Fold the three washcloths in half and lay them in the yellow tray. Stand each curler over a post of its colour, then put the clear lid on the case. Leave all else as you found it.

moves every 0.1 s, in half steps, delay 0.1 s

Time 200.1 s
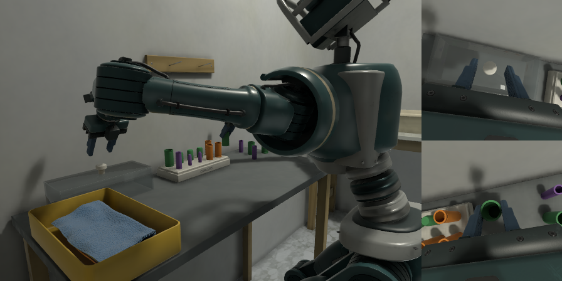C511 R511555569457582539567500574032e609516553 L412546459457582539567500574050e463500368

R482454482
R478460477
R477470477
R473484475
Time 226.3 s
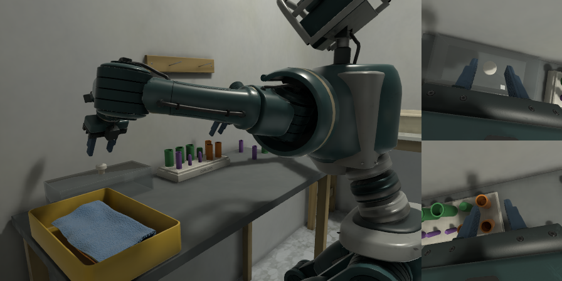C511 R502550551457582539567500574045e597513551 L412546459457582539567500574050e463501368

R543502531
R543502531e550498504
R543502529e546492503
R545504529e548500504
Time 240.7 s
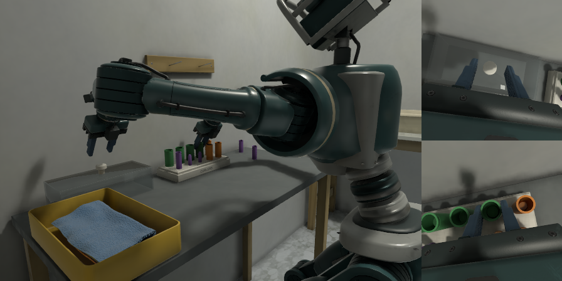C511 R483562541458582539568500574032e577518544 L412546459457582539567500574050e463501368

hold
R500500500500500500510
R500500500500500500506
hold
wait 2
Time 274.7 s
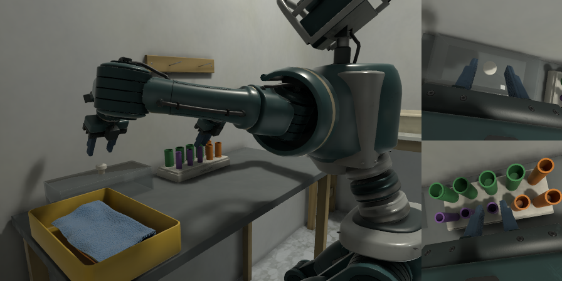C511 R486555520457582539567500574030e572512540 L412546459457582539567500574050e463500368

R525478489
R529490493
R534494500502494502500
R538494506502488504500
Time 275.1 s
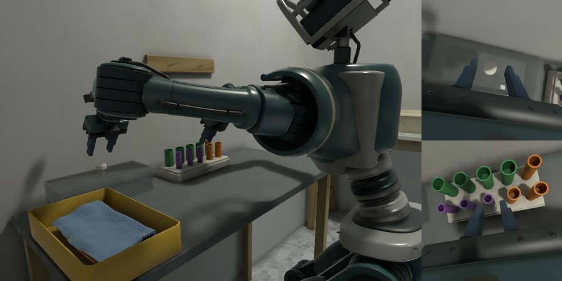C511 R493551518456581539566500575030e576511543 L412546459457582539567500574050e463501368

R543496511501486506500
R545496513503486506500
R546496518503486506500
R546498520501488506520
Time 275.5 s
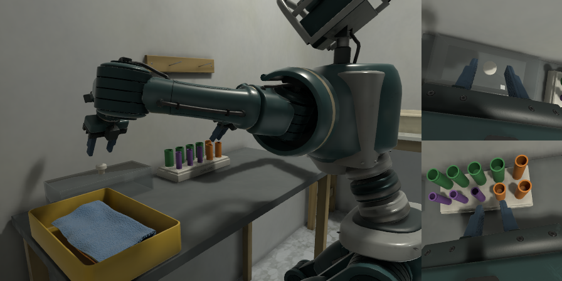C511 R503550521448578535557502582030e589512549 L412546459457582539567500574050e463501367

R548498522501488506500
R546498520503486508500
R542498519503486508500
R540500517503486506500e575500509
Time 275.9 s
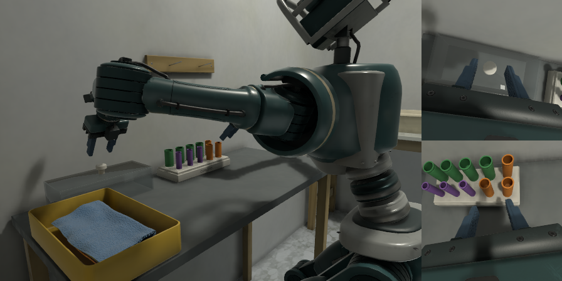C511 R512550525441574532550503587050e602513552 L412546459457582539567500574050e463501367

R540500517503488506500
R540500519501488506500
R538502519501486506500
R538502519503486506500
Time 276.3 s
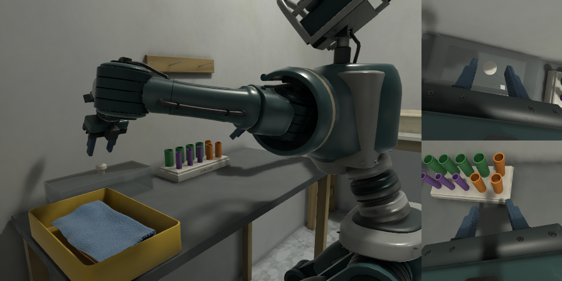C511 R522550529433570526539503592050e623514553 L412546459457582539567500574050e463500367

R538502519503486506500
R540502519503486506500
R540504521503488508500
R538504521501488508500
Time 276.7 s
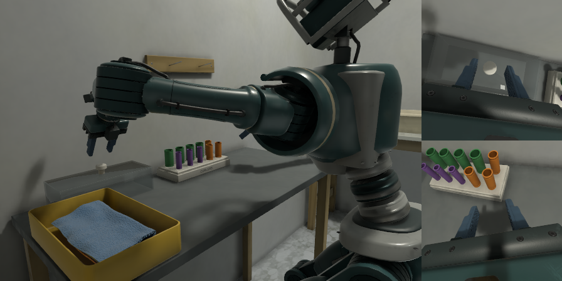C511 R529550533428566522531502595050e636515550 L412546459457582539567500574050e463500367

R536506520501486506500
R534506520503486506500
R530506520503486506500
R526506515501486506500
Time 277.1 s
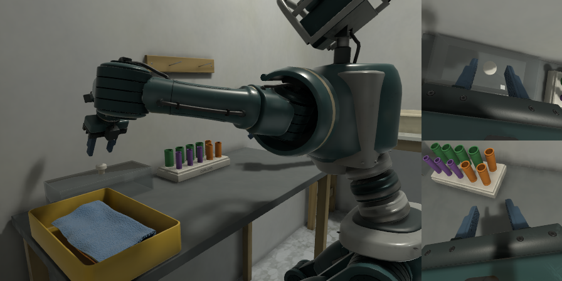C511 R537551537422561515521502598050e652515543 L412546459457582539567500574050e463500367

R523504511501486506500
R517502510503486506500
R511502507503486508500
R509502505503488506500
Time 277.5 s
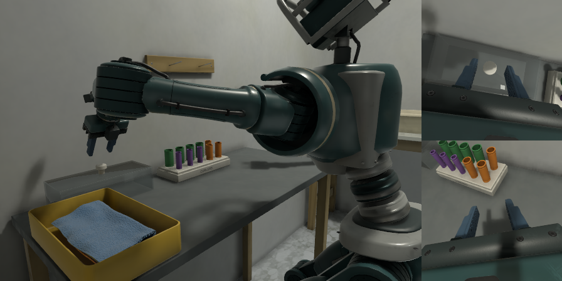C511 R542552540417556507509500600050e662515537 L412546459457582539567500574050e463500367

R506500503502494504500
hold
hold
L500504502
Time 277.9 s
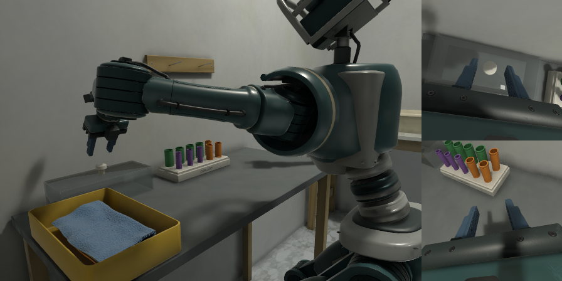C511 R543552540416554505506500600050e663515536 L412546459457582539567500574050e463500367

L498510502
L496516502
L496520504
L498526504
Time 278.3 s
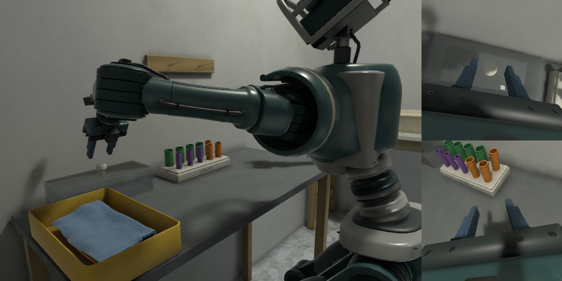C511 R543552540416554505506500600050e663515536 L411549459457582539567500574050e463501368

L498528504
L496528504
L496528504
L498528502
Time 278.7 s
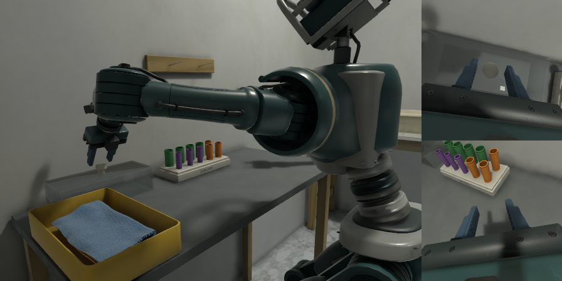C511 R542552540416554505506500600050e663515536 L410555460457582539567500574050e462503369

L500524502
L500520502
L498518502
L500514500
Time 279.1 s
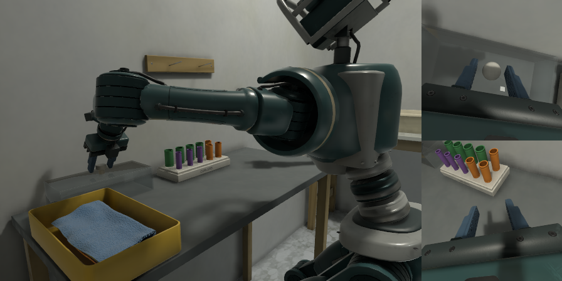C511 R542552540416554505506500600050e663515536 L410560460457582539567500574050e461504370

L500508500
hold
L500500500
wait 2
L500500500500500500460
L500500500500500500460
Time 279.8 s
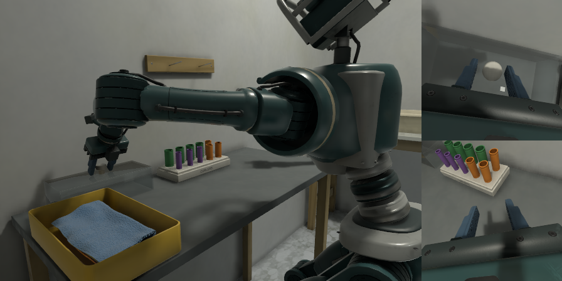C511 R542552540416554505506500600050e663515536 L410562460457582539567500574050e461505370

L500500500500500500460
L500500500500500500460
hold
hold
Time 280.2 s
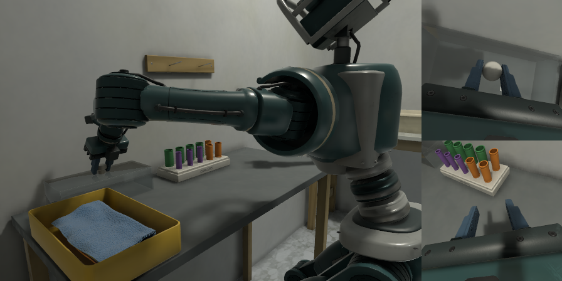C511 R542552540416554505506500600050e663515536 L410562460457582539567500574031e461505370

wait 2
L500496500
L500494500
L500488500
L500484500
L502482500
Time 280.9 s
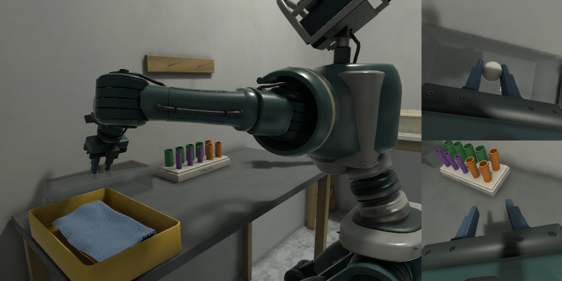C511 R542552540416554505506500600050e663515536 L410561460457582539567500574031e461505370

L502480500
L500476498
L502472498
L504470500
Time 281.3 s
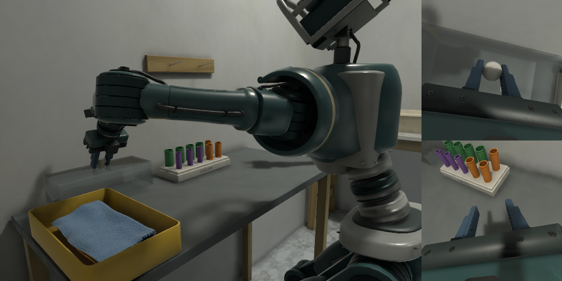C511 R542552540416554505506500600050e663515536 L410556460457582539567500574031e462503369

L504468500
L506466501e502484502
L508462503
L509462505
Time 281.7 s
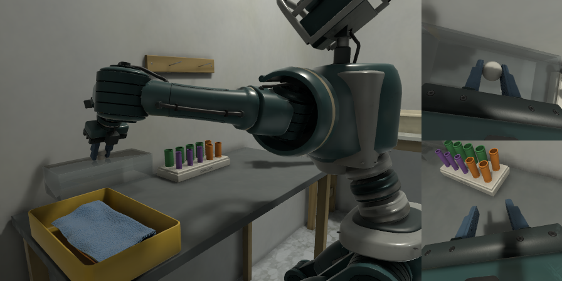C511 R542552540416554505506500600050e663515536 L411549460457582539567500574031e462501369

L509462507
L515460512
L518458516
L522460519
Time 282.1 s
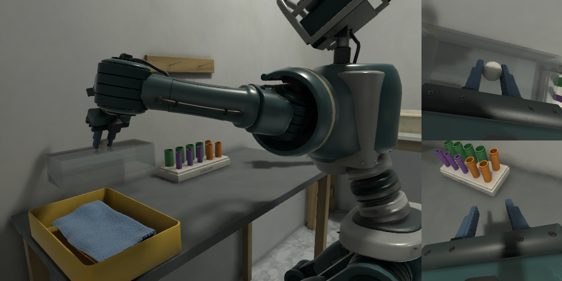C511 R542552540416554505506500600050e663515536 L414541462458582539567500574031e463499370

L524468521
L525478525
L527486525
L527492525
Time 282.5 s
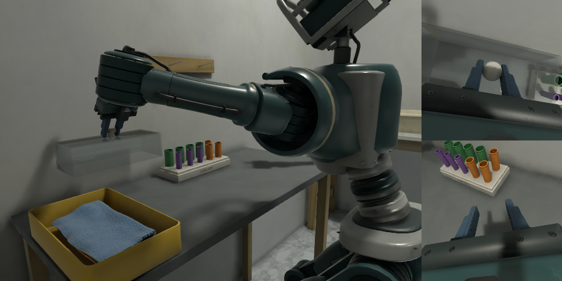C511 R542552540416554505506500600050e663515536 L420534467458582539567500574031e462495374

L525496525e500484520
L527500527
L527500527
L529500530
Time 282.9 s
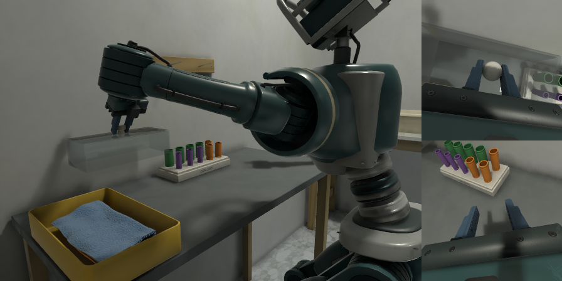C511 R542552540416554505506500600050e663515536 L425533472457582539567500574031e462493377

L529498530
L531498530
L531500532
L531500532500502500500
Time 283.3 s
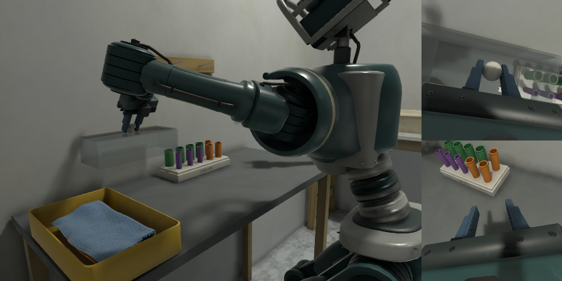C511 R542552540416554505506500600050e663515536 L432533480457582539567500574031e462491385

L532498532
L532498532
L532500534e504484535
L530500534
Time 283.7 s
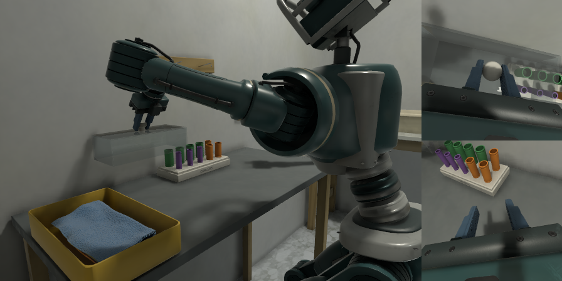C511 R542552540416554505506500600050e663515536 L439533487458582539568500574031e462488392

L531498532
L532498532
L532498534
L531500532
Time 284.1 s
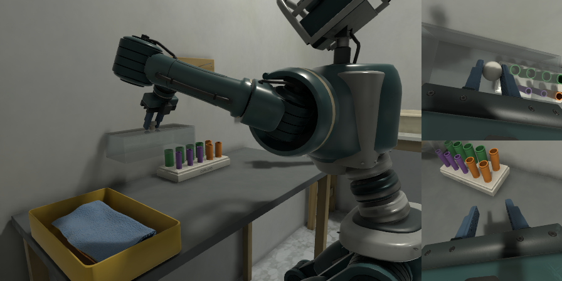C511 R542552540416554505506500600050e663515536 L446533495458582539568500574031e463486399

L531500532
L531498532
L531498532
L531498530
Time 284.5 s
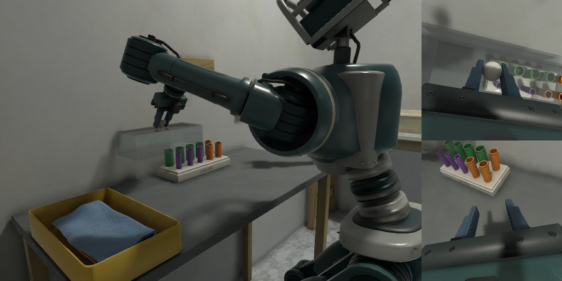C511 R542552540416554505506500600050e663515536 L453533502458582539568500574031e465485407

L531500530
L529500532e514488536
L529500532
L531498530
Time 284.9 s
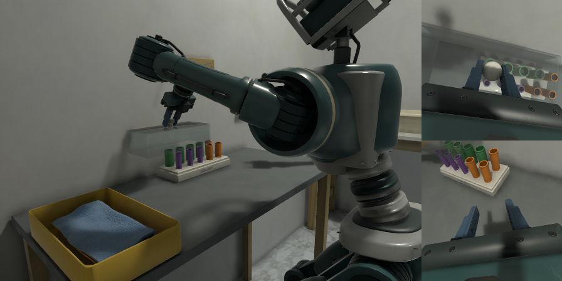C511 R542552540416554505506500600050e663515536 L459533509458582539568500574031e467483415

L531500530
L531500532
L529500530
L529500528
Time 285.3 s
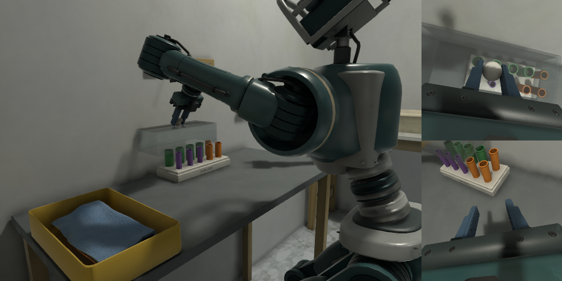C511 R542552540416554505506500600050e663515536 L466533516458582539568500574031e470483423

R500500500 L525498527500500500500
L523498525
L522500523
L520500520
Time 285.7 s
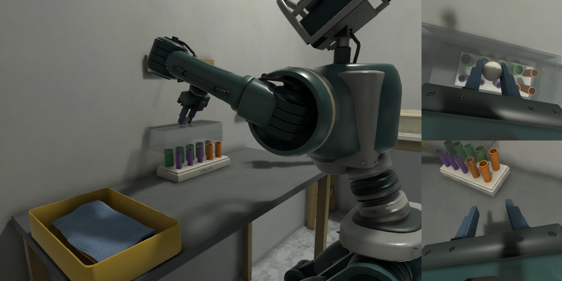C511 R542552540416554505506500600050e663515536 L472533521458582539568500574031e474483429

L518498518
L516500516
L514500514
L513500512
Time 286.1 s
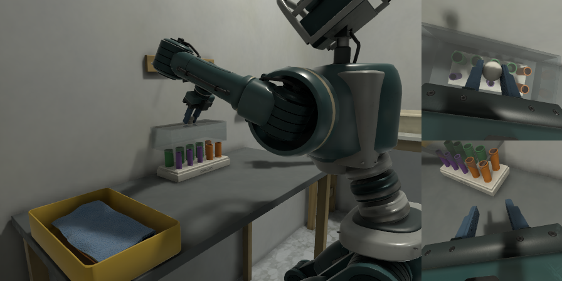C511 R542552540416554505506500600050e663515536 L475534525458582539568500574031e476483432

L511500509
L507498509
L505498507
L504500502
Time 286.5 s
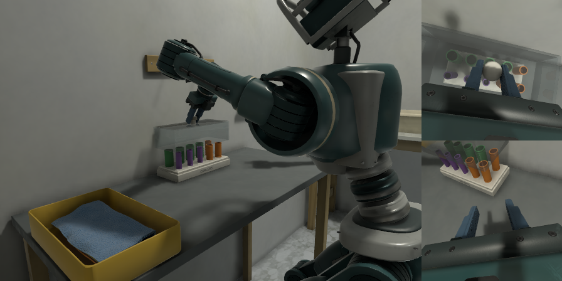C511 R542552540416554505506500600050e663515536 L478533527458582539568500574031e478484435

L502500500
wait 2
L500502500
L500504500
L500506500
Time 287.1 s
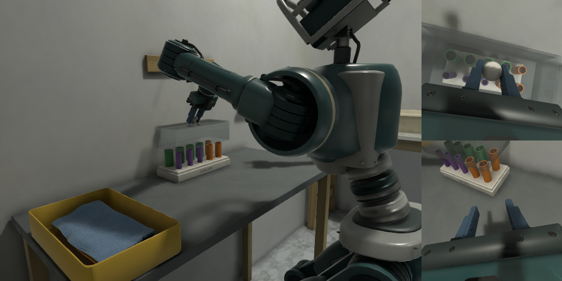C511 R542552540416554505506500600050e663515536 L478534528458582539568500574031e478484435

L500510498
L500514498
L500516500
L500518500
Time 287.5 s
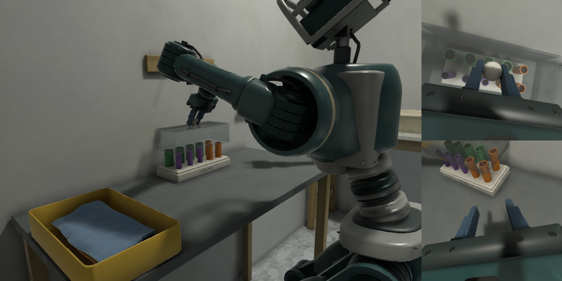C511 R542552540416554505506500600050e663515536 L478537527458582539568500573031e477485435

L500518500
L500518498
L500520498
L500522500
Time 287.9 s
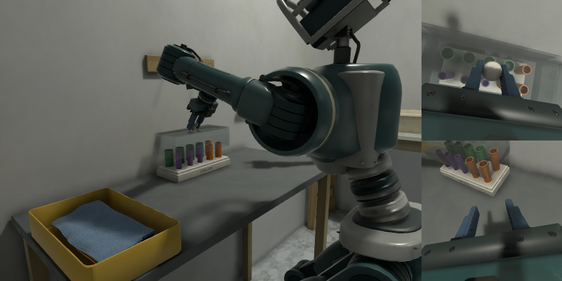C511 R542552540416554505506500600050e663515536 L478541527458582539568500574031e476487436

L500522500500498500500e504502504
L502522500
L502520498
L500520498
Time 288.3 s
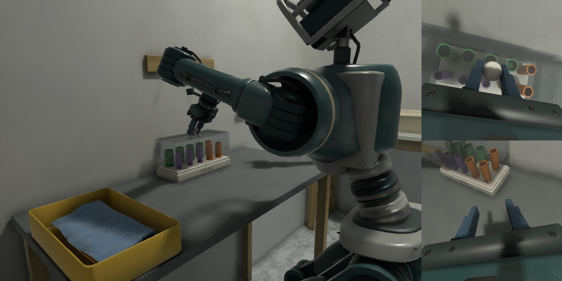C511 R542552540416554505506500600050e663515536 L478546528457582539567500574031e477488437

L498516500
L500512500
L500508500
hold
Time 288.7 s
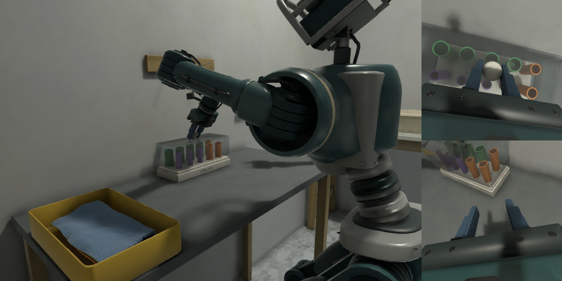C511 R542552540416554505506500600050e663515536 L478550527457582539567500574031e476490437

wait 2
L500500500
L502502500
L502506500
L500506500
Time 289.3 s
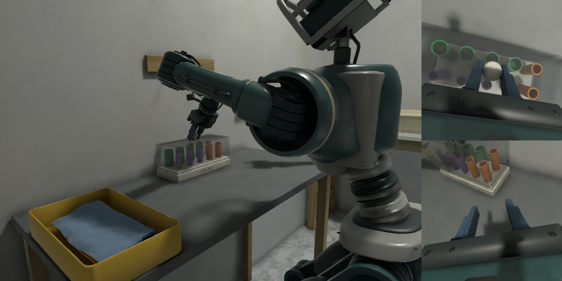C511 R542552540416554505506500600050e663515536 L478550528457582539567500574031e476490437

L500506500
L500506500
L500506500
L500506500
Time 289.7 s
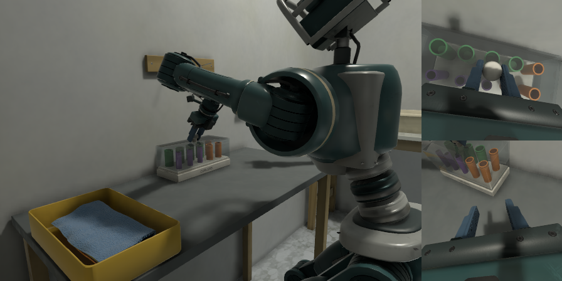C511 R542552540416554505506500600050e663515536 L478552528457582539567500574031e476491437

L502506500
L502506500
L500506500
L500506500
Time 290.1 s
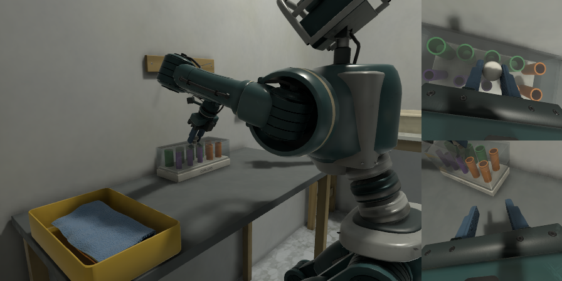C511 R542552540416554505506500600050e663515536 L478554528457582539567500574031e476492438

L500506498
L500508498
L500512498498500500500
L500500500500500500500
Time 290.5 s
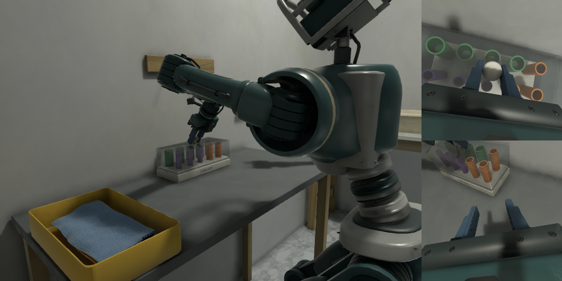C511 R543552540416554505506500600050e663515536 L478554528457581539567500574031e476492438

hold
hold
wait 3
L500500500498500500500
L500502500
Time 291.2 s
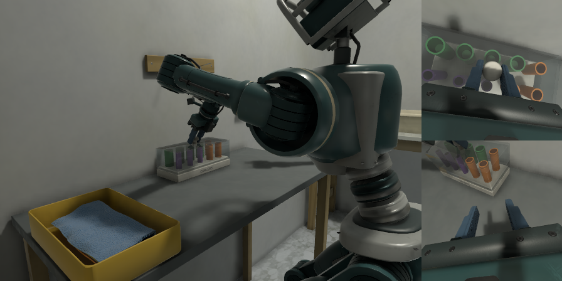C511 R542552540416554505506500600050e663515536 L478554528457582539567500574031e476492438

hold
L500504498
hold
L500506498
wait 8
L500506500498500500519
hold
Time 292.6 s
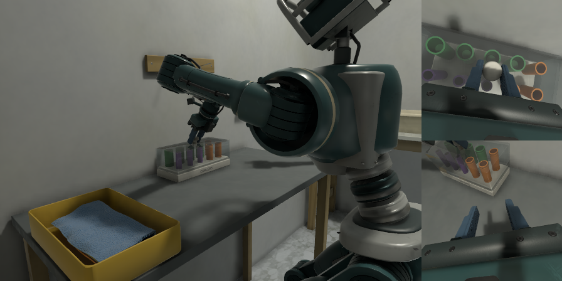C511 R543552540416554505506500600050e663515536 L478554528457582539567500574031e476492438

hold
hold
L502506502
hold
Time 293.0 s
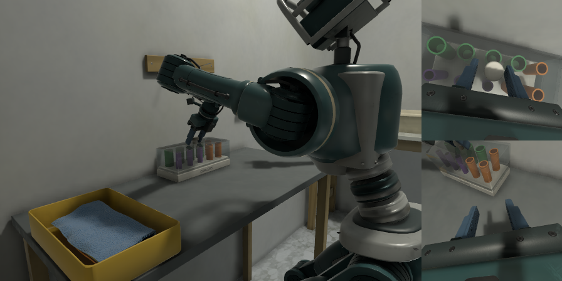C511 R543552540416554505506500600050e663515536 L478554527457582538567500574049e476492438

hold
L504500500
L504492498
L507482495
L509474489
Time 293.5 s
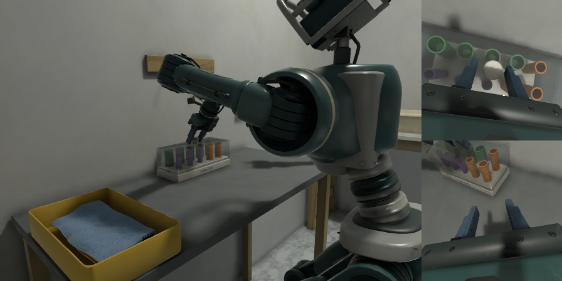C511 R543552540416554505506500600050e663515536 L479552527457582538567500574050e476491437

L510470481
L509466475
L508468467
L507472459500500500540
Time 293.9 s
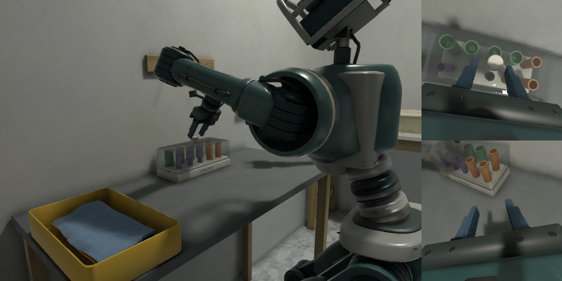C511 R542552540416554505506500600050e663515536 L481545521457582538567500574050e475486433

L503476456
L501482456
L501486458
L499486458
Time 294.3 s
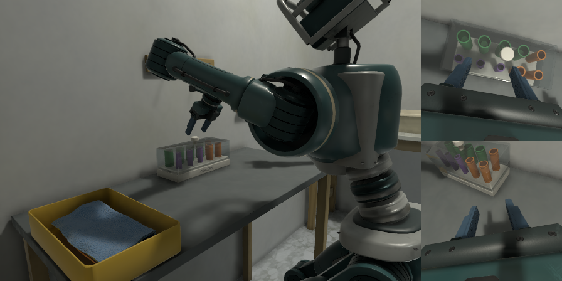C511 R542552540416554505506500600050e663515536 L482541512457582539567500574080e471483424

L497488453
L495490453
L493490453e489488454
L494492451e489488452
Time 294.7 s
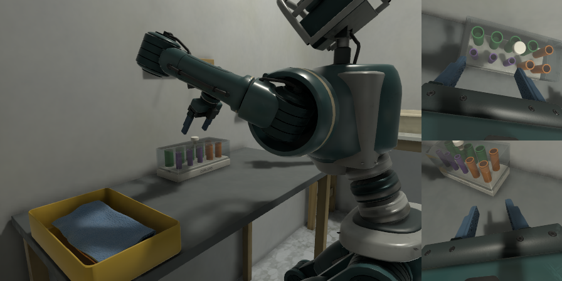C511 R542552540416554505506500600050e663515536 L480538501457582539567500574090e469481415

L492492451
L490494450
L488494448
L488494446
